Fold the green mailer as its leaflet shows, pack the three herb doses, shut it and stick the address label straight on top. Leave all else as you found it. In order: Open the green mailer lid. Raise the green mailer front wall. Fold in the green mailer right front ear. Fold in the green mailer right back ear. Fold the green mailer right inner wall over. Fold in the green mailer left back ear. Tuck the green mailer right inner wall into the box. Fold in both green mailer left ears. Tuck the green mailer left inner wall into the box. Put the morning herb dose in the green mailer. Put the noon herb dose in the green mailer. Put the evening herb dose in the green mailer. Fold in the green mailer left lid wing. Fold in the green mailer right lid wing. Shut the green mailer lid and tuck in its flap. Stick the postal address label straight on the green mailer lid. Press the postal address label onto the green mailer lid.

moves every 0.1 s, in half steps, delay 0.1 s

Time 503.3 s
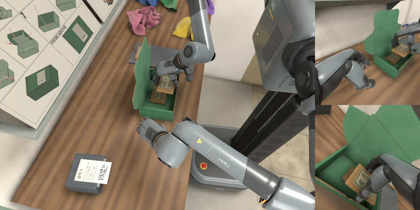C556 R510673399502599511402500518071t517490623i526578625m506577625r485576622e541589473 L501665337523586545586504449047t517485624i526421625m506422624r485421621e588610260

R493536502
R485566504499500502500
R485574504e499540484
R489568505499500504500e499534484
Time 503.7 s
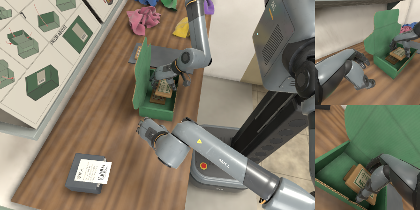C556 R507685400501599510402499518071t517490623i526578625m506577625r485576622e541596471 L501665337523586545586504449047t517485624i526421625m506422624r485421621e587610260

R496552502e501528488
R500536500500500500500t500514503i500492499m500495499r500499499
R500518500t500505502i500497500m500498500r500499500
Rt501500500i500501500m500501500r500501500
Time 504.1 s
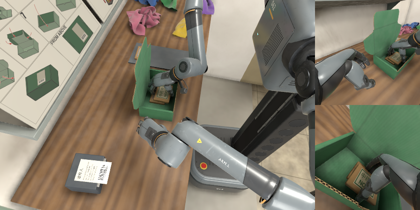C556 R506692400499599510402497518072t516488622i526577625m506577625r485576621e541600469 L501665337523586545586504449047t517485624i526421625m506422624r485421621e587610260

Rt501500500i500502500m500502500r500502500
Rt501500500i500503500m500503500r500502500
Rt500499500i500504500m500503500r500503500
Rt500496498i501510500m500507500r499507500
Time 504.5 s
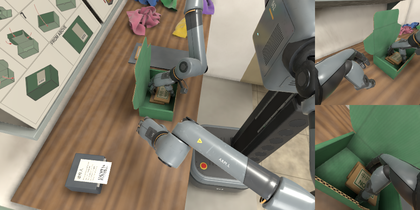C556 R506692400499599510402497518076t517486622i526578624m506579625r485578621e541600469 L501665337523586545586504449047t517485624i526421625m506422624r485421621e587610260

Rt500493496i502520500m500514500r499514500
Rt500496497i503527499m500518500r499516500
Ri502523497r499514499
Ri501508499r499509499
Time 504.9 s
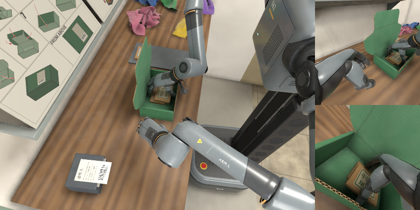C556 R506693400500599510402498518096t516481618i529604624m506598625r483596621e541601469 L501666337523586545586504449047t517485624i526421625m506422624r485421621e588610260

Rt500496499i500496501m500500499r500503500
Rt500493497i499490502m500498499r500495500
Rt500494497i499492502m500499500r500501500
Rt500496498i500495501
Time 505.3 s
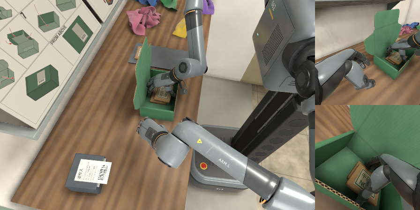C556 R506693400500599510402498518096t516481619i528598625m506596625r483596621e541601469 L501665337523586545586504449047t517485624i526421625m506422624r485421621e588610260

Rt500498500i500497501
Rt500500501i500497501r500501500
Rt500501501i500496501m500497500r501492500
Rt501505501i499491499m500490499r501487500
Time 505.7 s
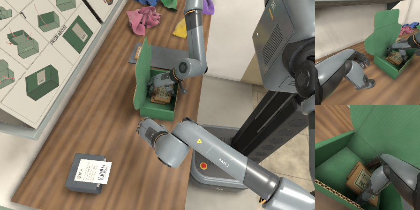C556 R506693400500599510402498518096t516480619i528595626m506597625r483600621e541601469 L501665337523586545586504449047t517485624i526421625m506422624r485421621e588610260

Ri499492499r501487500
Rt500506501i500494499m500493500r501491500
Rt500509503i501513499m500512500r499510500
Rt500509503i502516499
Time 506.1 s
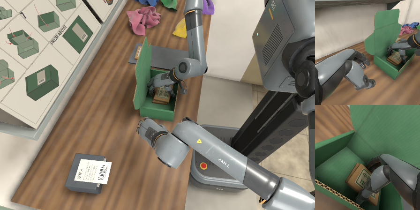C556 R506693400500599510402498518084t517487621i527587625m506587625r484585621e541601469 L501665337523586545586504449047t517485624i526421625m506422624r485421621e587610260

Ri501511499m500510500r499511500
R502476501i500501500m500503500r500505500
R502440501
R507416508e501448526
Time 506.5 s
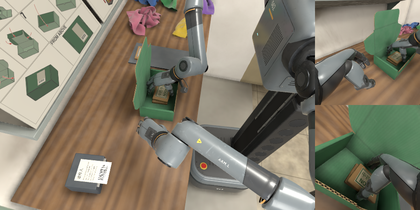C556 R507687400500599510402498518090t517494624i528600625m506600625r483599621e542597471 L501665337523586545586504449047t517485624i526421625m506422624r485421621e587610260

R520408517e509440536
R529428541500500500500e524446552
R532460575e544460569
R532486595e560470578
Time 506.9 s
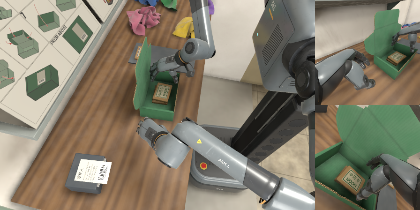C556 R511673407499600510402498518090t517494624i528600625m506600625r483600621e544588478 L501666337523586545586504449047t517485624i526421625m506422624r485421621e587610260

R532496602e570472581
R532500602e582470577
R531500600t500499500i500501500m500501500r500501500e589470568
R521500600t500495499i500504499m500505500r500505500e594468558
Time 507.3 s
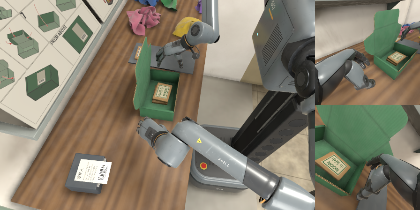C556 R519671432500600510402498518090t517493624i528600625m506600625r483600621e565580499 L501665337523586545586504449047t517485624i526421625m506422624r485421621e587610260

R507504602i500504499m500505500e592468547
R482508593
R448512581
R423516565500498500500
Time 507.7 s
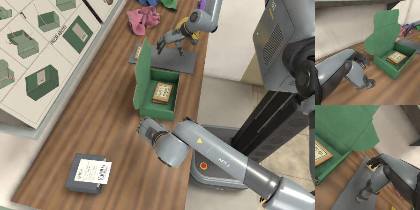C556 R515673452500600510402498518096t517489623i529604624m506605625r482604621e580574506 L501665337523586545586504449047t517485624i526421625m506422624r485421621e587610260

R413516555
R409516550e468502486
R409516550502498501500e462500485
R411514551e460504481
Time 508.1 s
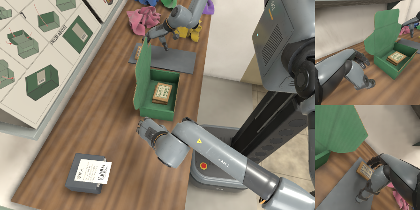C556 R495677464500599510401499516096t517489622i529604624m506605625r482604621e574575504 L501665337523586545586504449047t517485624i526421625m506422624r485421621e588610260

R411514551
R434510536499500502500
R469502515
hold
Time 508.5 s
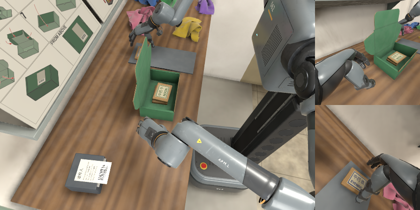C556 R481679472500600510401499516096t517489622i529604624m506605625r482604621e568576501 L501665337523586545586503449047t517485624i526421625m506422624r485421621e588611260

hold
hold
hold
R498538499
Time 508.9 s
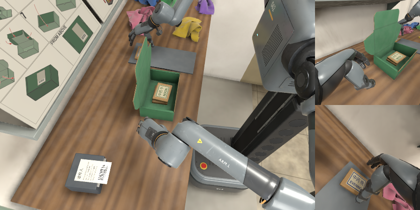C556 R481679472500600510401498516096t517489622i529604624m506605625r482604621e568577501 L501665337523586545586504449047t517485624i526421625m506422624r485421621e587611260

R497570498503500500500
R498572499
R498556499
R503538500
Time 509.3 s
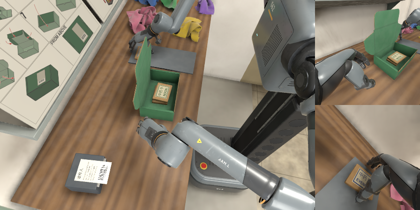C556 R481694471500599511401498516096t517489622i529604624m506605625r482604621e564587498 L501665337523586545586504449047t517485624i526421625m506422624r485421621e587611260

R503522500e490514493
R500512500
hold
hold
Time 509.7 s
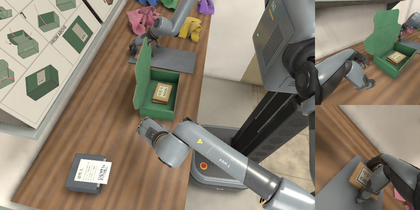C556 R481696471500599511401498516096t516488622i529604624m506605625r482604621e563588497 L501665337523586545586504449047t517485624i526421625m506422624r485421621e587611260

Ri500501500
Ri499495501m500497500r500498500
R504506501t501507502i499489501m500492500r501493500
Rt501510502i499487501m500488500r501489500
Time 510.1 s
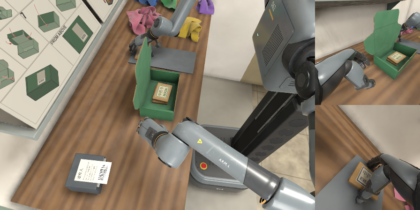C556 R481696471499599511401498516096t516488622i529602624m506603625r482603621e563588497 L501665337523586545586504449047t517485624i526421625m506422624r485421621e587611260

R504504501i499495501m500501500r501489500
Rt501512501i500500501m500501500r501489500
Rt501516501r501491500
Rt501516501r500496500
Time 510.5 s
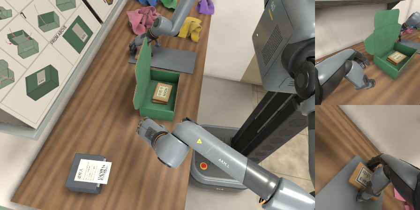C556 R481695471500599511401499516094t516493623i529602624m506605624r484588621e563587497 L501665337523586545586504449047t517485624i526421625m506422624r485421621e588611260

R498506503t501515501m500500501r500497500
Rt501507501i500495501m500497500r499509500
Rt501513501i499491501m500495500
Rt501520501i499489501m500493500
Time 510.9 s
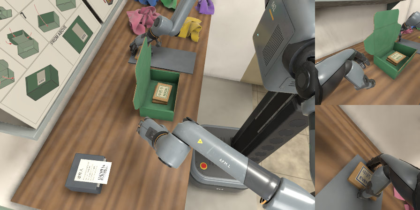C556 R481695471501599511401499516086t516498623i528599625m506602625r483591622e563587498 L501665337523586545586504449047t517485624i526421625m506422624r485421621e587611260

Rt501521501i499490501m500495500r500499500
R500506503t502520500i499491501m500496500r500499500
R498504503t502518499i500492500m500496500
R498504503t502517499i499491500r500499500
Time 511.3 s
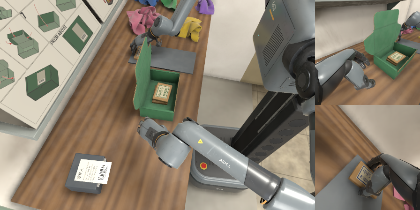C556 R481695471500599511401499516073t515505624i528593626m506595625r483593622e563587498 L501665337523586545586504449047t517485624i526421625m506422624r485421621e587611260

Rt502517499i499490500m500497500
Rt502518499i499488500m500496500
Rt502519499r500499500
hold
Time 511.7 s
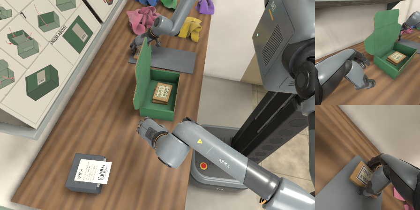C556 R481695471500599511401499516071t515506624i528593625m506593625r483593622e563587498 L501665337523586545586504449047t517485624i526421625m506422624r485421621e587611260

hold
R499484502
R500460500
R513438492
R532430484
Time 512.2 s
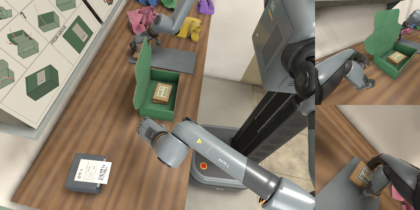C556 R481689471500599511401498516070t515506624i528593625m506593625r483592621e566582500 L501666337523586545586503449047t517485624i526421625m506422624r485421621e587611260

R558446468e533462516
R579468456e534472518
R588478450
R591482450
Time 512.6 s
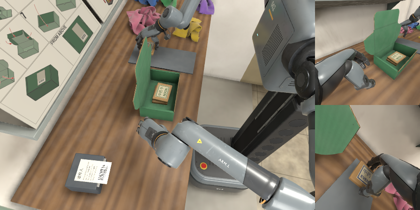C556 R493679465499599511401497516070t515506624i528593625m506593625r483592621e572576503 L501665337523586545586504449047t517485624i526421625m506422624r485421621e587610260

R591482450500502497500
R588482448e521492508
R579482436
R563484424
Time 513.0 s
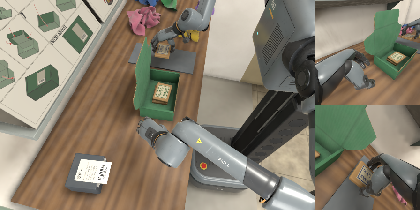C556 R513675453500599511401498517070t515506624i528593625m506593625r483592621e579575506 L501665337523586545586504449047t517485624i526421625m506422624r485421621e587610260

R528492411
R495500402e410530457
R477502396500502500500e397530437
R472502396e406530429
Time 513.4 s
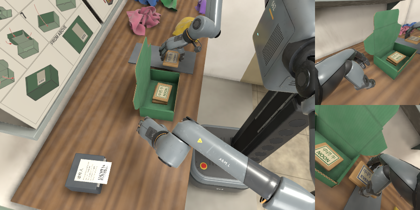C556 R520672435500599511401498517070t515506624i528593625m506593625r483592621e568580501 L501665337523586545586504449047t517485624i526421625m506422624r485421621e587610260

R473502398e417532424
R471500400e428528423
R473502398e436528419
R474502407e447526420
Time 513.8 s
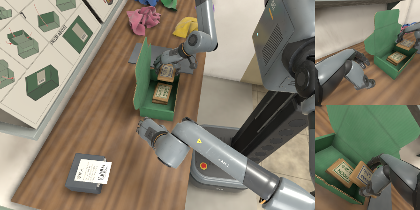C556 R513673412500599511402498518070t515506624i528593625m506593625r483592621e548586484 L501665337523586545586504449047t517485624i526421625m506422624r485421621e587610260

R482500443
R494498481
hold
hold
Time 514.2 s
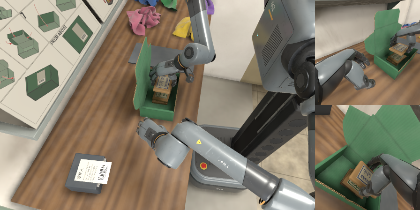C556 R509673398500599511402498518070t515506624i528593625m506593625r483592621e541590473 L501666337523586545586504449047t517485624i526421625m506422624r485421621e587610260

hold
hold
R493530502
R488560503
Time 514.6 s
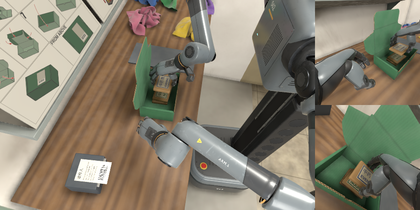C556 R509674399499599511402498518070t515506624i528593625m506593625r483592621e541591473 L501665337523586545586504449047t517485624i526421625m506422624r485421621e587610260

R489564505e499534487
R493554502e498522489
R497540500500498500500
R500528500t502514500i499490501m500497500
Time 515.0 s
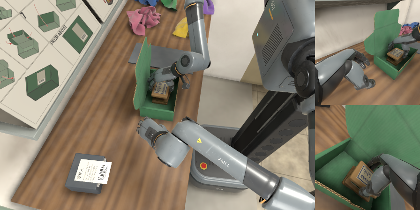C556 R507687400500599511402498517070t515506624i528593625m506593625r483592621e541597470 L501665337523586545586503449047t517485624i526421625m506422624r485421621e587610260

R502514501t501505500i500497500m500499500
Rt500499500i500501500m500501500r500501500
Rt500499500i500501500m500501500r500502500
Rt500498500i500502500m500502500r500502500
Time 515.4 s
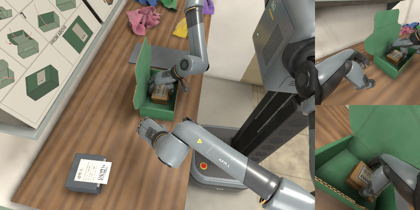C556 R507689399500599511401498517073t515505623i528594624m506594625r483593621e541598470 L501665337523586545586504449047t517485624i526421625m506422624r485421621e587610260

Rt500498500i500502500m500503500r500503500
R502502501t500492500i500505500m500506500r499506500
Rt501487500i501506500m500506500r499507500
Rt502487499i500503500m500503500r500504500
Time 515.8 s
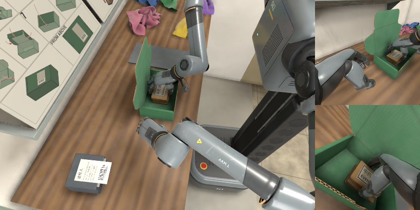C556 R507689399500599511401498517083t515500624i528599624m506599625r483599622e541599470 L501665337523586545586504449047t517485624i526421625m506422624r485421621e587610260

Rt502495500i500499501m500499500r500500499
R500500500t501501500i500498500m500499500
Rr500499500
hold
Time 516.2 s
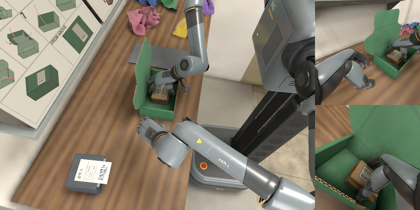C556 R507690400500599511401498517092t517492623i528599625m506600625r483600621e541599470 L501665337523586545586504449047t517485624i526421625m506422624r485421621e587610260

hold
R500472500i500497500m500498500r500497500 L458504504510506493500
R501448498t500506500i499491500m500492500r501492500 L415506508521512485500
R498462499497500498500t500495498i499487500m500488500r501489500 L398506515527512483500
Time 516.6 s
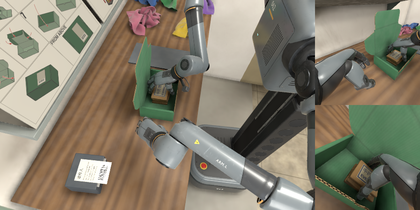C556 R508685399499599511401497517088t517494624i528597625m506599625r483598621e541596471 L495666338527583549585503447047t517485624i526421625m506422624r485421621e578617265

R497486500495500496500t500491498i499488500m500488500r501489500 L400508519526504482500
R500492500494502498500t500496500i499488500m500488500r501489500 L404510524522492484500
R503490500493502500500t500506501i499488500m500488500r501488500 L410510528519480484500
R504492498494500498500t500514501i499488500m500488500r501488500e502492507 L425510545516476482500
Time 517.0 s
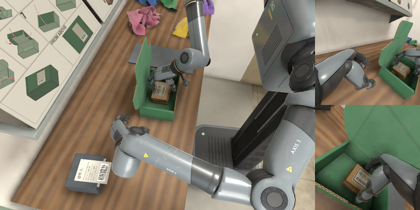C556 R507682399501600507402500518076t517490623i527581625m506583625r484583621e542595474 L473667343538567564585502447047t517485624i526421625m506422624r485421621e559626280

R504492498494500498500t500510500i499490500m500488500r501488500e502490507 L444510556514476481500
R501492498494500498500t500510500i500495500m500495500r500495500 L470506538507484488500
R500494500494500498500t500512500i500497500m500496500r500496500 L491502513
R503494500496500499500t500513500i500499500
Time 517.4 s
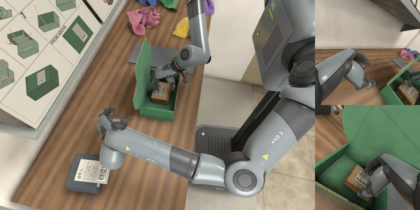C556 R508680399502600503402502518051t517503623i526570625m506571625r485571621e543593475 L463669353537557574591496458047t517485624i526421625m506422624r485421621e553628286

R504492498495500496500t500513500
R501490498491500489500t500513500
R500492500488502479500t500504500i500498500m500499500
R493502502487502471500t501511498i499493499m500496499 L500500500
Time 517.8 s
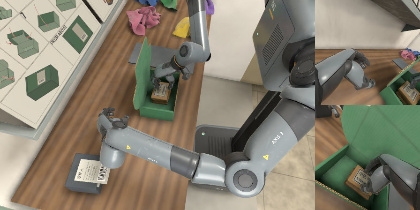C556 R508678398507600498402507518033t517519624i525569625m506569625r485569621e544592478 L463669352536557574591496459047t517485624i526421625m506422624r485421621e554628286

R485510504488500469500t500504500i500501500m500500499
R482520501490500476500t500507499i500498499m500499499
R482530501496500482500t499499501i500504501m500502501e491502486
R487532501498500489500
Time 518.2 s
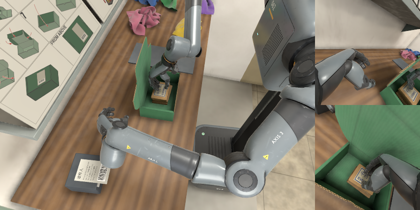C556 R506682398529595489406531517023t517527623i525566624m506567624r485569621e544591478 L463669352536557574591496459047t517485624i526421625m506422624r485421621e554628286

R494528501
R500518503i500502500
R505516504500500497500m500504501
Ri501506501m500505501r500501500
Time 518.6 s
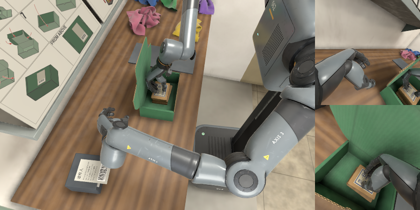C556 R504685398531594488407533517023t517525624i525565624m506565624r486568621e544592477 L464668352536557574591496459047t517485624i526421625m506422624r485421621e554628286

hold
Ri501507502m500507502
Ri501508502r500502501
Ri501509502m500508503
Ri501510502
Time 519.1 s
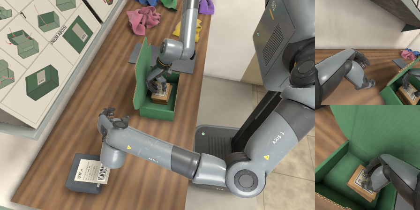C556 R504685398532594488407533516024t517525624i525565624m506566623r486568621e544592477 L464668352536557574591496459047t517485624i526421625m506422624r485421621e554628286

Rm500508503 L494502501
R503516502i501510502m500508503r500502500
Ri501511502m500508503 L497502500
Rm500509503r500501500
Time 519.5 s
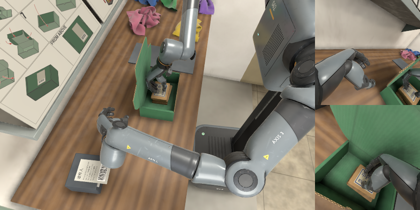C556 R505684398532594488407533516025t517525624i525566624m506567624r485569621e544592477 L463668352536557574591496459047t517485624i526421625m506422624r485421621e553628286

R503518502i501512502
R503522502i501512502m500509503
R503524502i501513502r500499500
Rm500510503
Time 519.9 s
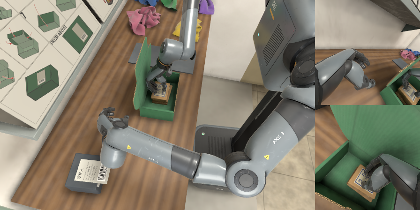C556 R504684398531594488407533516025t517525624i525566624m506567624r485569621e544592477 L464668352536557574591496459047t517485624i526421625m506422624r485421621e554628286

Ri501514502m500511504
Ri501515502
hold
Ri501516503m500511504 L500504517
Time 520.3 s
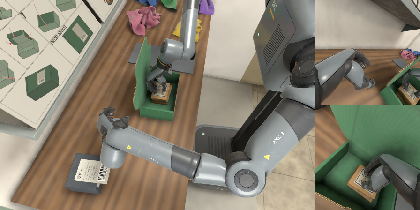C556 R504685398531594488407533516025t517525624i525566624m506567624r485569621e544592477 L464668352536557574591496459047t517485624i526421625m506422624r485421621e554628286

Rm500512504 L507506545
Ri502517502 L518506557
Rm500512504 L525504548e515506493
Ri502518502 L532504528501498498500e524502480
